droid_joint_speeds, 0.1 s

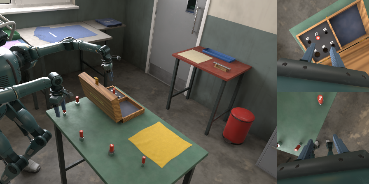R joints 104 25 -94 84 -81 91 -127, 516 -95 174, 6 1 -100, 10 -99 0, 58. L joints 107 40 -105 56 -85 81 -149, 635 374 188, 25 7 -97, 28 -96 0, 45. Torso joints 318. Base. Camera 1141 -983 988, -18 83 -53, 96 27 10

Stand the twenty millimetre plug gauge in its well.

[-0.23, -0.42, -0.11, -1.00, -0.16, -0.18, -0.77, 0.58, 0.35, -0.09, 0.09, 0.13, 0.08, 0.47, 0.07, 0.59, 0.000, 0.000, 0.000, 0.00]
